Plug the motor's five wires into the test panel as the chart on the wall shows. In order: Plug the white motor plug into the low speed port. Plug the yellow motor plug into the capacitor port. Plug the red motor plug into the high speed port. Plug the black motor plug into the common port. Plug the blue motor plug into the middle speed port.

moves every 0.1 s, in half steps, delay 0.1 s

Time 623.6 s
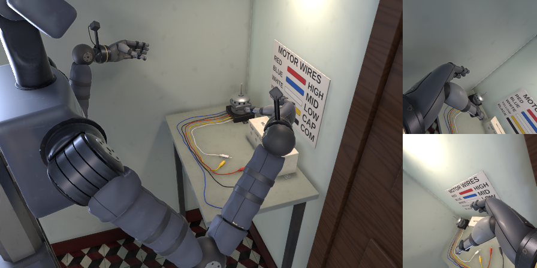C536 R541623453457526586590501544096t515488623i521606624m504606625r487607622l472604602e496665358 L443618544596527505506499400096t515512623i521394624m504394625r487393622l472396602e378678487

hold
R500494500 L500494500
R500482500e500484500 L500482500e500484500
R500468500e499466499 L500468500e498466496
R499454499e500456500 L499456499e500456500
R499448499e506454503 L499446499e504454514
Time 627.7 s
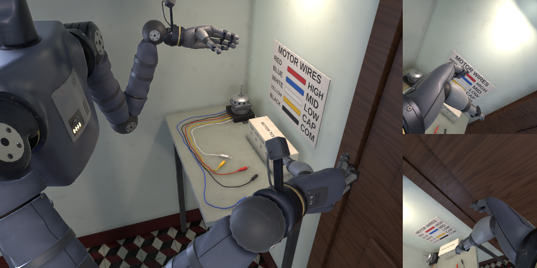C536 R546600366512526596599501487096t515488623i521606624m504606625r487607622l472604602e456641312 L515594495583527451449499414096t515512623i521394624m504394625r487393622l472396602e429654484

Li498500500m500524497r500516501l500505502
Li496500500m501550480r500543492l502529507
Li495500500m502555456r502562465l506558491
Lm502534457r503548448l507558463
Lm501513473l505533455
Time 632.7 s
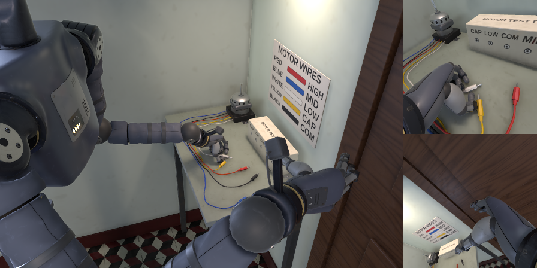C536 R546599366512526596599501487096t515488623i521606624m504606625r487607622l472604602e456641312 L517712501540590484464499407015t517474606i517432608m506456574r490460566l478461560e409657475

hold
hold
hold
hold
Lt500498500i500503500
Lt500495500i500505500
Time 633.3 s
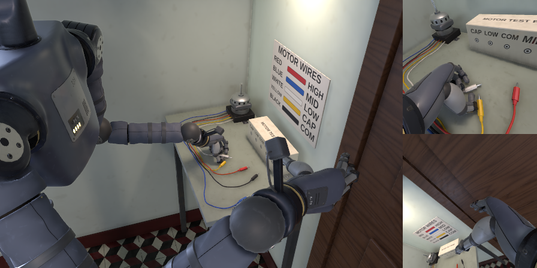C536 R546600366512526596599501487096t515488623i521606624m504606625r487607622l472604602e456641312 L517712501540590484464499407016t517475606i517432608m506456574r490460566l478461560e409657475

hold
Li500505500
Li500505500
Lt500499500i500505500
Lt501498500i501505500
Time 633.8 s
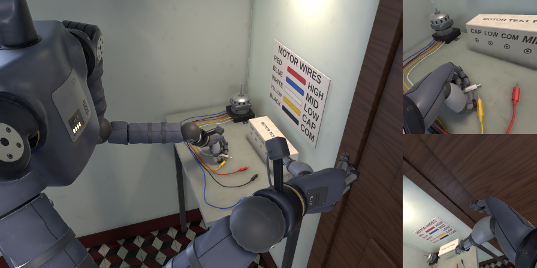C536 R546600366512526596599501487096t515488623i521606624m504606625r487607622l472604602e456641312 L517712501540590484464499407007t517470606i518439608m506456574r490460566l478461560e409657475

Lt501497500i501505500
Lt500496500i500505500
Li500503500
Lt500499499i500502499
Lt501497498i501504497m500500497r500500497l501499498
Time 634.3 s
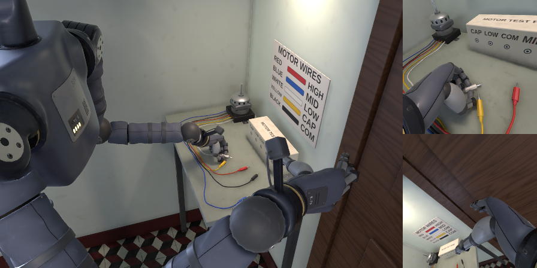C536 R546600366512526596599501487096t515488623i521606624m504606625r487607622l472604602e456641312 L517712501540590484464499407002t517467607i518443609m506456574r490460566l478461560e409657475

L500500500t501495497i501506496
L504486503m500500497r500500497l501499497
L510470503498496500500t500494497i501507497m500500497r500500497
L515466506492484501500m500500497r500500497l500500498e519500505
L521472509488474500500m500500497r500500497l500500498e533502507
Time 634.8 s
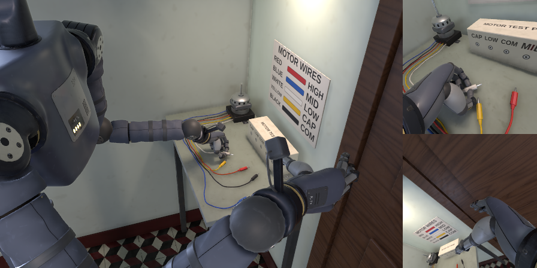C536 R546600366512526596599501487096t515488623i521606624m504606625r487607622l472604602e456641312 L518708502541590484467498406001t518466606i519444608m506456570r490460562l479460556e409657475

L527480512486470500500t500495498i501506497m500500497r500500497l500500498e543504498
L527488512484468502500t500497499i501504498m500500497l500499498e547502497
L527490512484468502500t500498499i501503498m500500497r500499498l500499498e548498503
L526492514486468500500m500500499e549498499
L526494514486470500500r499499500e550500489
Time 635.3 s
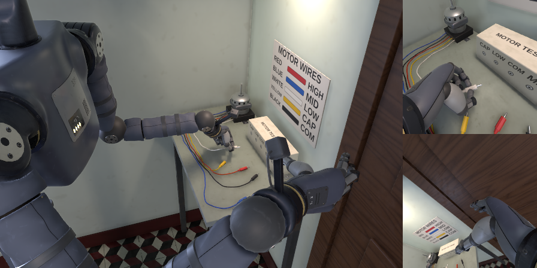C536 R547600366512526596599501487096t515488623i521606624m504606625r487607622l472604602e456641312 L525703505545588484495484401001t518466606i519444608m507456565r490459558l479459553e420657476

L527496512486470502500m500500501l500500501e552498493
L530496513486468502500e554492506
L534494515486468500500e556488504
L534496513490478501500
L535498511494490501500
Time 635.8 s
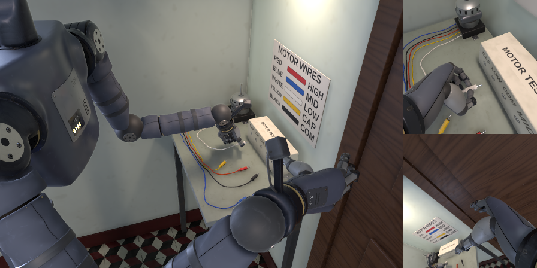C536 R547600366512526596599501487096t515488623i521606624m504606625r487607622l472604602e456641312 L534702509549586486524471407001t518466606i519444608m507456566r490459559l478459554e435656475

L523498507498496500500
hold
hold
hold
hold
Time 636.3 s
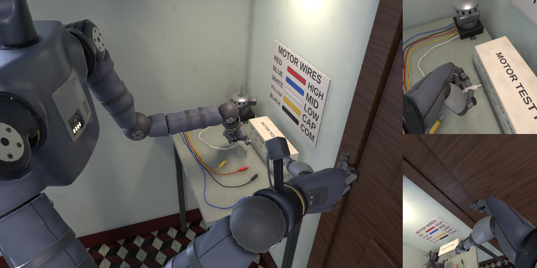C536 R546600366512526596599501487096t515488623i521606624m504606625r487607622l472604602e456641312 L538702510550586486526469409001t518466606i519444608m507456566r490458559l478459554e441654475

L504500501499496504500
L510498501497492508500
L512498502497494506500
L510498503
L508498503
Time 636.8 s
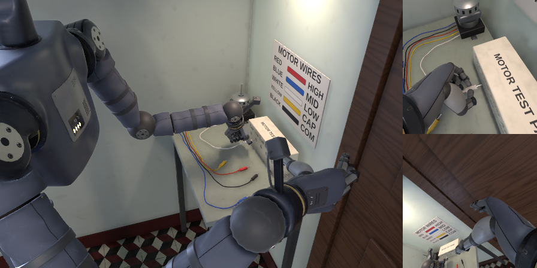C536 R547600366512526596599501487096t515488623i521606624m504606625r487607622l472604602e456641312 L539702511547587486531469410001t518466606i519444608m507456566r490458559l478459554e445653474

L510498503
L510500503
L508500501
L506500501
hold
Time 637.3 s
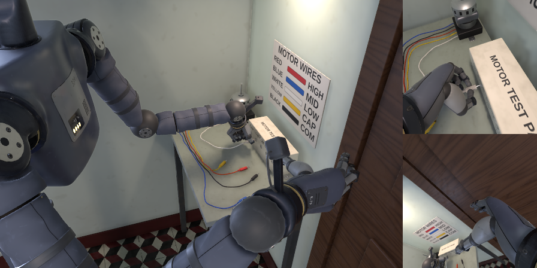C536 R546600366512526596599501487096t515488623i521606624m504606625r487607622l472604602e456641312 L542702511547587486531469410001t518466606i519444608m507456566r490458559l478459554e448652475

Li500504498
Lt500497499i500505498l501500499
Lt501495498i501506497m500500499r500499499
L506500501t501492496i502509495
L510500503t502488493i503513492m500500498r500499498l500500499
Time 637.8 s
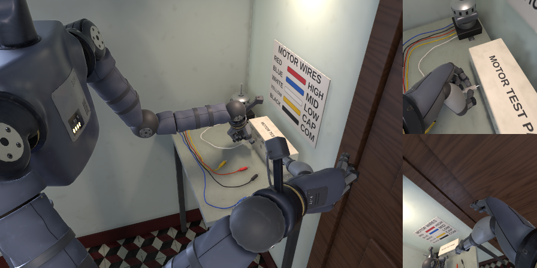C536 R546600366512526596599501487096t515488623i521606624m504606625r487607622l472604602e456641312 L542701511547587486531469410001t517466606i519444608m507456565r490458558l479459553e448652475

L516500504t502486492i503514490l500499498
L518500505t502488493i503513492m500499498r500499498
L521498507t502486493i503514491
L523498509t503485492i503516490
L519500507
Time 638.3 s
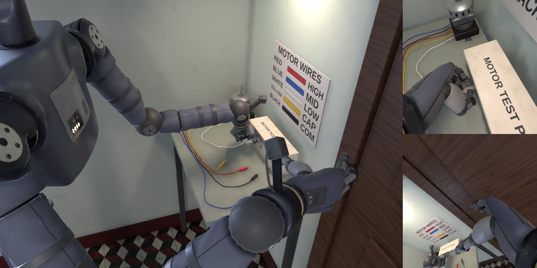C536 R546599366512526596599501487096t515488623i521606624m504606625r487607622l472604602e456641312 L545701512547587486531469410001t517465606i519444608m507455563r490457556l478458551e452650475

L521500507i503516489
L523500507i503516489
hold
hold
L515500506
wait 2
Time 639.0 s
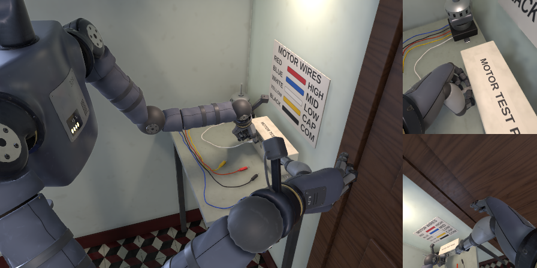C536 R546599365512526596599501487096t515488623i521606624m504606625r487607622l472604602e456641312 L547701513547587486531469410000t514465605i519444608m507455563r490457556l478458551e454649475

L508500503i503515490
L502500500t505487493i503514491
L496500499t504488494i502513492
L492500497t504489494
Li502512492
hold
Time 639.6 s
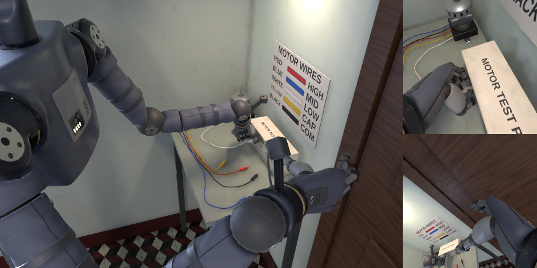C536 R547600366512526596599501487096t515488623i521606624m504606625r487607622l472604602e456641312 L546702513547587486531469410001t516465606i521444609m507455563r490457556l478458551e452650475

Lt502490495
Li503511493
Lt501492496i502509495
Lt501497499i501503499
Lt500501500i500499500
Lt500503501i499498500
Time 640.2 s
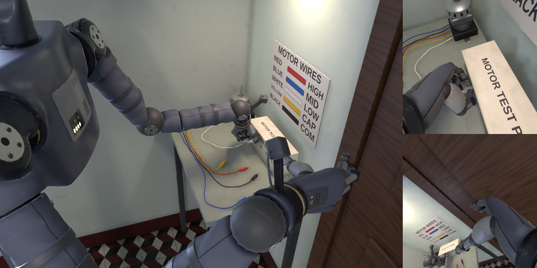C536 R547600366512526596599501487096t515488623i521606624m504606625r487607622l472604602e456641312 L546701512547587486531469410001t517465606i519444609m507455563r490457556l478458551e452650475

Lt500504500i499497499
Lt500504500i500496500
Lt500504500i499494500m500501505r500502503l501502502
L500500500t501500500i500496500m500501506r500503504l500501503
L498498500m500500506r500501505l501502506
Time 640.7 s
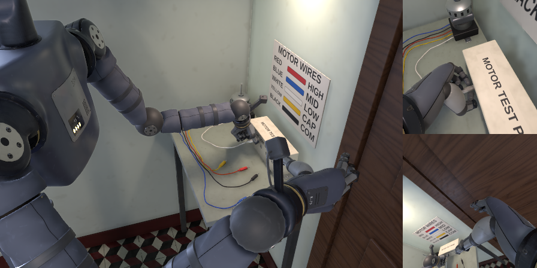C536 R546600366512526596599501487096t515488623i521606624m504606625r487607622l472604602e456641312 L545702512547587486531469410009t517471606i518438609m507456565r490458557l478459552e452650475

L490486497m500500506r500501503l500501503
L481474489502498500500i500500499m500501505r500500502
L460476470506492503500r500500502l500500502e463518490
L440488453509486505500m500500502r500500502e448522494
L432500443513480506500r500500502e448518498
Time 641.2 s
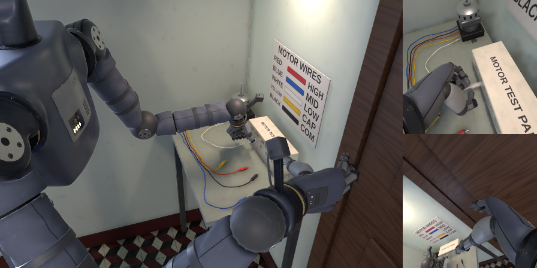C536 R547600366512526596599501487096t515488623i521606624m504606625r487607622l472604602e456641312 L541697509547588489534471410007t518469606i518437608m507457573r490460562l478460556e448652474

L432508443517476509500r500500502l500500502e458512494
L435512444519474509500r500500502e471510494
L437512444519474509500r500500502e478510485
L435512446519474511500l501500501e481510467
L435512446517474509500e482510457
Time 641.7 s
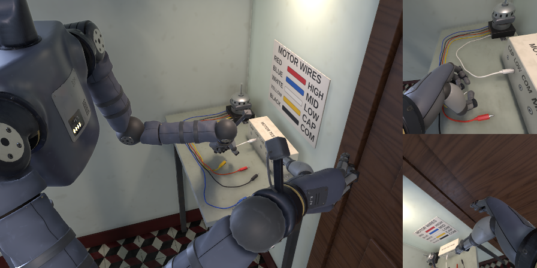C536 R547600366512526596599501487096t515488623i521606624m504606625r487607622l472604602e456641312 L520699494539591516556490418008t518469606i518437608m507456574r490460566l478460559e437656472

L446510454513480506500
L459508466509486505500e485508461
L478504483e492504473
L493502495502498502500
hold
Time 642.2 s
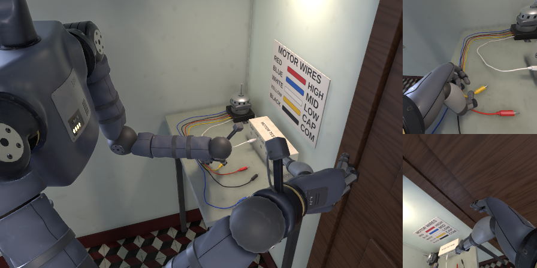C536 R546600366512526596599501487096t515488623i521606624m504606625r487607622l472604602e456641312 L509701485532590529567500426008t518469606i518437608m507456574r490460566l479460560e432658462

hold
L507510509500502500500t500503500i500497500
L514522516500506500500
L517534521498508498500
L517540521498508498500
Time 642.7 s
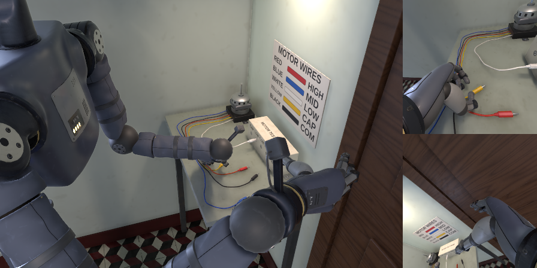C536 R546600366512526596599501487096t515488623i521606624m504606625r487607622l472604602e456641312 L511705487532590528565501424011t518472606i518434608m507456574r490460566l479460560e433658462

L510536512
L505526505500502500500
L500514500
hold
Li499500500
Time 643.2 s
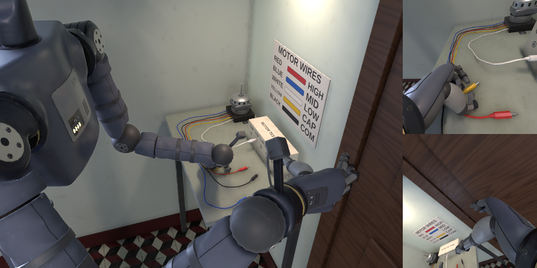C536 R546600366512526596599501487096t515488623i521606624m504606625r487607622l472604602e456641312 L513712490534590527563500422012t518472606i518434608m507456574r490460566l479460560e434658463

L500500500
Lt500496500i500504500
Lt500495500
Li501505500
Li501505500
Li500505500
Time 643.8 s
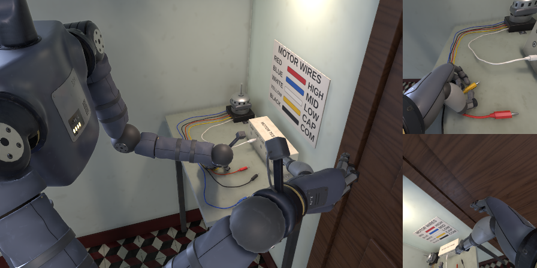C536 R546600366512526596599501487096t515488623i521606624m504606625r487607622l472604602e456641312 L513712490534590527563500422005t518468606i518438608m507456574r490460566l479460560e434658463

Lt499499500i500505500
Lt500498500i500502500
Lt500500499i500501499l500500499
Lt501497498i501503498m500500497r500500498l500500498
Lt500496498i501504498r500500497l500500497
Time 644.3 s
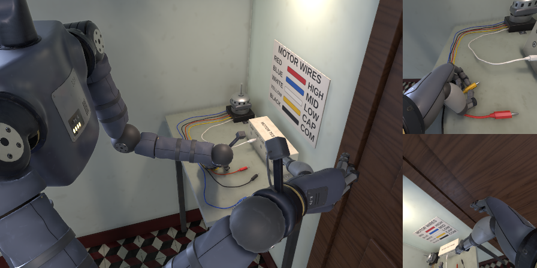C536 R546600366512526596599501487096t515488623i521606624m504606625r487607622l472604602e456641312 L513712490534590527563500422003t518467606i518442608m507456574r490460566l479460559e434658463

L500498500t500498499i500502499m500500497r500500497
L501484504i500502500m500500497r500500497l501500498
L503468508500502500500m500500497r500500497l501500498
L509452522496506497500t500498500i500503499m500500497l500500498
L515446537491512495500i501504498r500499498l500499498e488496541
